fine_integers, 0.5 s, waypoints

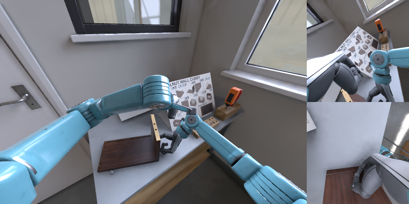R 472 112 819, -16 95 -27, -56 -31 -77, 3, tips 18 33 106, 19 58 108, 6 45 63. L 513 54 998, 10 -14 -99, -99 -3 -10, 0, tips 21 -44 80, 17 -47 124, 6 -43 74. Base. Head 19 36. Camera 181 29 1306, 77 27 -58, 33 -95 0
47229,11237,81919,-18264,4528,5664,308,1770,3345,10639,1863,5773,10831,621,4533,6273,51291,5352,99766,22217,-21642,2644,0,2128,-4379,8032,1732,-4702,12427,642,-4329,7446,0,0,0,3323,6214

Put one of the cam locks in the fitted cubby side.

46957,11714,81920,-18266,4531,5663,0,1802,3902,10387,1977,5101,10475,623,4542,6276,51263,5365,99739,22217,-21642,2645,0,2192,-4447,8089,1711,-4720,12463,621,-4323,7474,-12,16,1,3303,6216
